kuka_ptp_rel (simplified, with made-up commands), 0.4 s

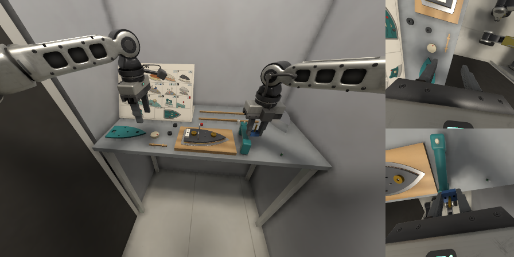R joints 111 32 -117 81 -70 78 39, 519 -190 104, 0 0 -100, 5 -100 0, 31. L joints 106 40 -95 84 101 -97 -47, 501 217 172, 0 0 -100, -100 0 0, 58. Torso joints 326. Base. Camera 126 8 412, 79 7 -61, 9 -100 0

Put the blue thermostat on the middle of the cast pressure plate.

R: PTP_REL {A1 -4.73, A2 -12.04, A3 5.75, A4 -10.41, A5 -0.58, A6 2.53, A7 -27.10}
R: GRIP(26.4)
